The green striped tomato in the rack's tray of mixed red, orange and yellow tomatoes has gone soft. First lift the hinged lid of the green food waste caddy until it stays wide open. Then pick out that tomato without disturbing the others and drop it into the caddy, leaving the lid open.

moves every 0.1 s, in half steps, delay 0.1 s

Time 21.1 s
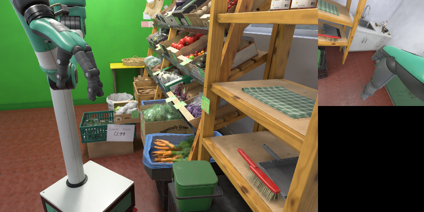C522 R449541380500600500584500446119t521486652i530630654m506630655

hold
R509510504499496502500t500506501i500494501m500494500
R525524512498490503500t500511501i500489501m500488500
R545544523494484506500t500511501i500488500m500488500
R558560532493478507500t500512500i500489500m500488500
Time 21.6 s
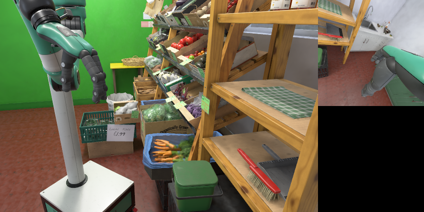C522 R452544382498600498587501450105t521495653i530620655m506621654

R567570540492474509500t500512500i500489500m500488500
R569570544490472510500t500512500i500489500m500488500
R568570549490472510500t500505500i500497500m500499500
R566572552492472509500t501516500i500490500m500496500
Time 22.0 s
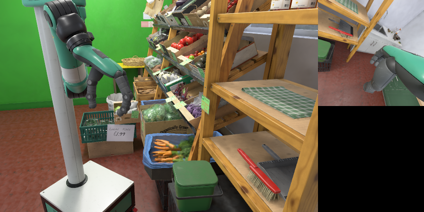C522 R467560390492599490595505469077t521509653i530606655m506607655

R565570554492470509500t500502500i500498500
R566568556493470510500t500509500i500492500m500494500
R565568561492470512500t499495500i500503500m500499500
R562568561492470512500
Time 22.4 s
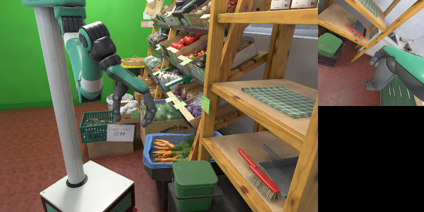C522 R481575402488598482599511490064t522517653i530600655m506604655

R561566563493470510500m500501500
R560566565493470510500
R558566568492470512500
R557564570490470510500
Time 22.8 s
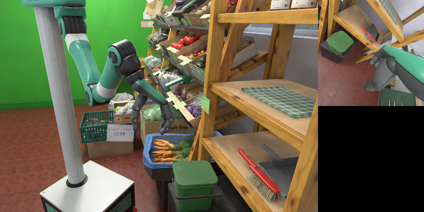C522 R494590416484595472597520512072t521512653i530604655m506604655

R557562570490468510500
R554564573492468512500
R552564574492468512500
R552562574492468512500
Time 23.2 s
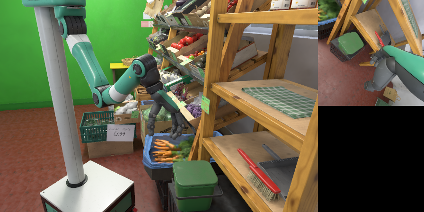C522 R506604432484591462590530533072t521512653i530604655m506604655

R551564575492468512500
R549564577492468512500
R547562577492468512500
R546562579492468512500
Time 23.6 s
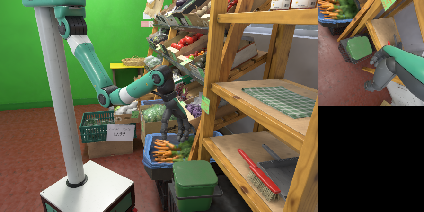C522 R518618448486587452576541551072t521512653i530604655m506604655

R543564580490466510500
R544562578490466510500
R543562580490466510500
R542562581490466510500
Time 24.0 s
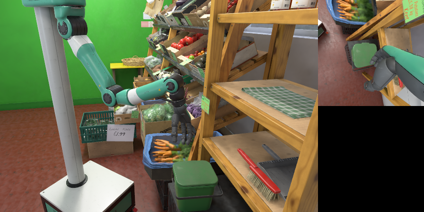C522 R528632465491582443556551565072t521512653i530604655m506604655

R539562582490466510500
R537562581492466509500
R536562582490466508500
R536562582490466508500
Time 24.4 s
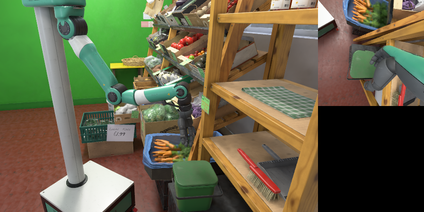C522 R536646483501576435534561572072t521512653i530604655m506604655

R534560581490466508500
R529558578491466506500
R522550568492472504500
R514536551495480504500
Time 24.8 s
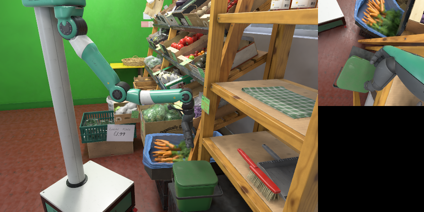C522 R544659500513571431511568572072t521512653i530604655m506604655

R508520532498486503500
hold
hold
hold
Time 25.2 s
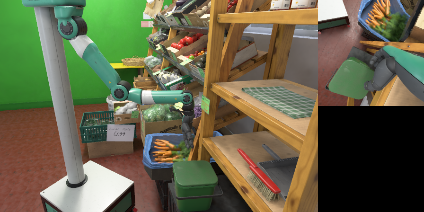C522 R546663506517570430504570571072t521512653i530604655m506604655

R499508497
R493546488
R487584479
R489596481
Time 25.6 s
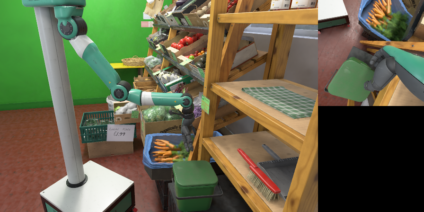C522 R545670504517570431504570571072t521512653i530604655m506604655

R496588485
R499568480
R502544472
R505524472
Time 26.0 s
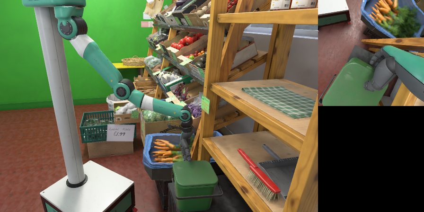C522 R544687500517570430504570571072t521512653i530604655m506604655

R501504477
R502458487
R501416496
R502396487
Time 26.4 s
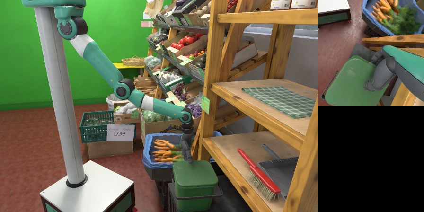C522 R544683496518570431504570572072t521512653i530605655m506605655

R502396468
R506398448500500500500
R507400437502500501500m500499500
R507408430504500501500
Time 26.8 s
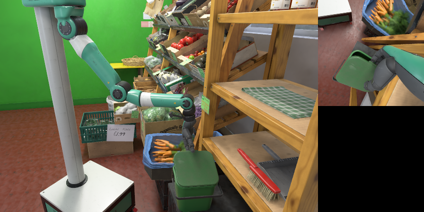C522 R545661488519571432504569572072t521512653i530605655m506605655

R508418424506500502500m500498500
R508428416506500502500
R509440412509500501500
R507454411509500501500
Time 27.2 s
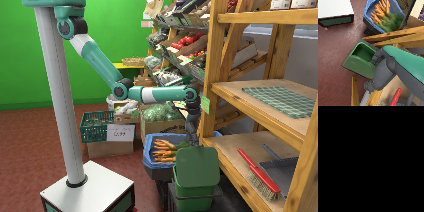C522 R547644471519574436503565576072t521512653i530605655m506604655

R508466409509500501500m500500499
R509478412509500501500m500501500
R509488415507500500500
R507496425506498502500
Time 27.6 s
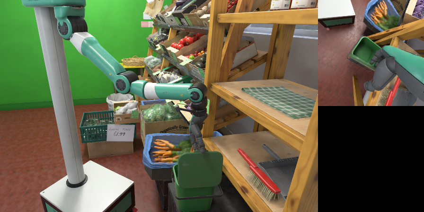C522 R549638451518579441502559580072t521512653i530605655m506604654

R505500438504498501500
R504500462503500499500
R500500486
hold
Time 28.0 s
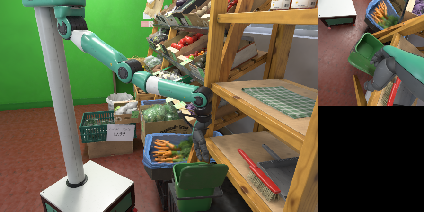C522 R550638440518581444501557582072t521512653i530605655m506605655

hold
R501500503m500499500
R502494508501500498500
R503486517502500497500t501508500i500495500m500497500
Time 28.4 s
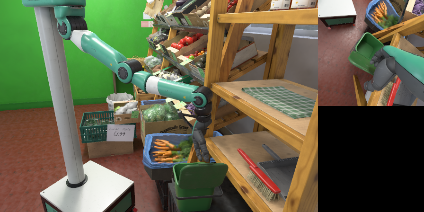C522 R550638440518581444501557582072t521512653i530605655m506604655

R500480532506500494500t500501500i500498500
R499474548507498493500t500504500i500497500
R498472567508498491500t501515498i500490499m500493499
R499472584511500491500t500504500i500497500m500498500
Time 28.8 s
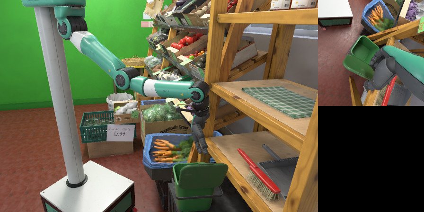C522 R550633449523582448503553585065t521516653i530601655m506602655

R499474594514500490500t500496500i500502500
R500474599514498490500
R498472603511498491500m500501500
R497468601511498491500m500501500
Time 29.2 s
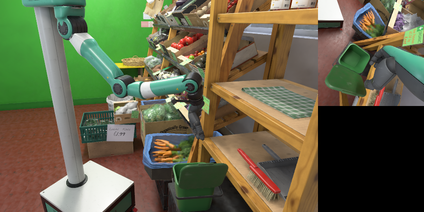C522 R550626470529585456507544589063t521517653i530600655m506600655

R496464599513496492500
R495460596512496493500
R495458596512496493500
R494456598510496492500
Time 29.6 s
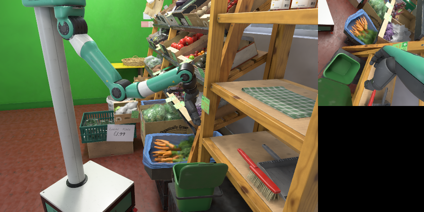C522 R549618492536586463507537593064t521516653i530600655m506600655

R491454595510496492500
R489454594510494492500
R488454593512494493500
R488450593511494495500
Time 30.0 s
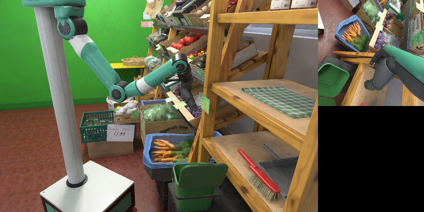C522 R547608513542586471506530595064t521516653i530601655m506600655

R486450592511494495500
R486450592511494495500
R486450592509494494500
R486450592509494494500
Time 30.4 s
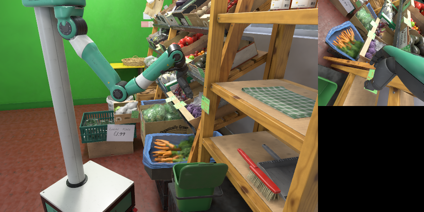C522 R544597533547585478503523597064t521516653i530601655m506600655

R484450591511494495500
R486450589511494495500
R487450590511494495500
R486452592512492496500
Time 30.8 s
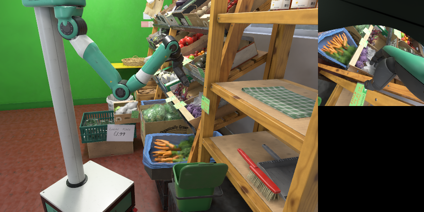C522 R541586554552585486500516599064t521516653i530601655m506600655

R486452592511492498500
R489450591511494498500
R493452592511494498500
R495452593511492498500
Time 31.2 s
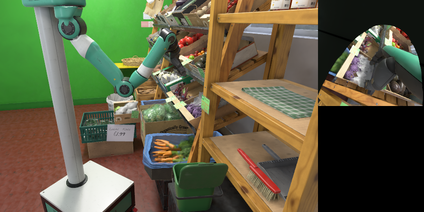C522 R538575575554584495495509600064t521516653i530601655m506600655

R498454593511492498500
R500454592510494500500
R504456594510494500500
R507456594510494500500
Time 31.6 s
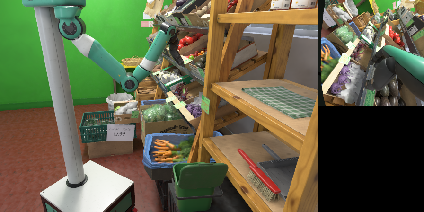C522 R538565596554584504491502600064t521516653i530601655m506600655

R511458594509494501500
R515460595508496503500
R520462596506496502500
R524464596506496502500
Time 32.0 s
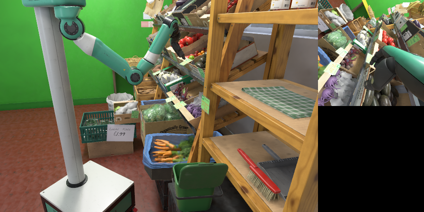C522 R540556617552585510487496599064t521516653i530601655m506600655

R529468597
R532472596503498502500
R532476599501498503500
R535480598499498502500
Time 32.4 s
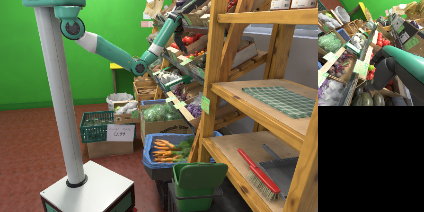C522 R546549639550586513485494599064t521516653i530601655m506600655

R532484596497498501500
R528486591496498499500
R520490574
R512494549498498499500
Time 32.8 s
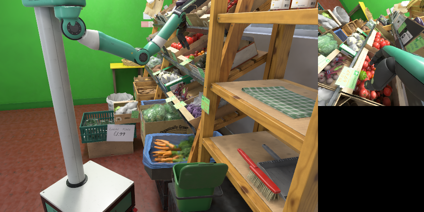C522 R553546660548587511484497599065t521516653i530601655m506600655

R506498523
hold
R501502498
hold
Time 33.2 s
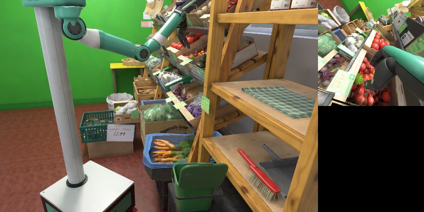C522 R554545665548587510483497599065t521516653i530601655m506600655

hold
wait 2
R501498498
hold
hold
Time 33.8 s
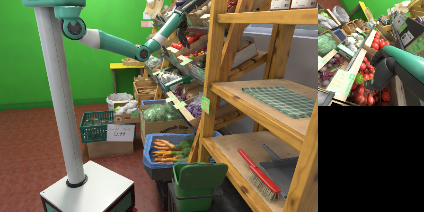C522 R554545665549587511483497599065t521516653i530601655m506600655

hold
R507516500t500502500i500499500m500499500
R514534500t500508500i500495500m500497500
R519548501t500502500i500498500
R520552499t500506500i500496500
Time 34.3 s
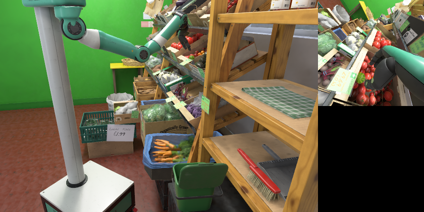C522 R556550665548587511483497599058t522520653i530598655m506599655

R520554499t500498500i501500500
R520550499i501500500
R518542502i500501500
R515534503
